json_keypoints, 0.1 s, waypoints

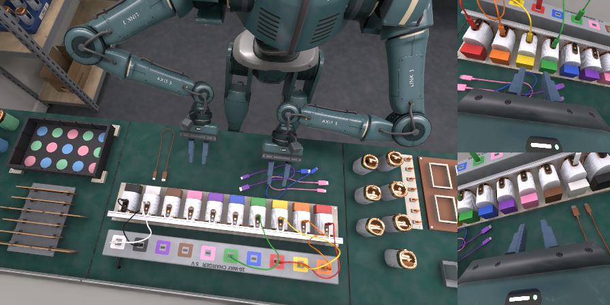R 377 -232 78, 76 -3 -65, -4 -100 0, 30. L 424 19 86, 79 -1 -61, -2 -100 -1, 34. Base. Camera 615 -102 825, -34 -4 -94, -11 99 -1
{"right": {"points": [286.4, -228.5, 155.7, 378.4, -207.1, 77.7, 376.6, -256.8, 77.7]}, "left": {"points": [329.7, 20.6, 159.5, 423.8, -7.7, 85.5, 424.9, 46.0, 85.9]}, "base": [0.0, 0.0, 0.000]}

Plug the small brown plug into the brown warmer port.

{"right": {"points": [285.6, -228.1, 154.8, 378.5, -207.1, 77.6, 376.5, -256.8, 77.8]}, "left": {"points": [329.6, 21.1, 159.2, 423.8, -7.5, 85.6, 425.1, 46.2, 86.0]}, "base": [1.8, -24.1, -0.003]}
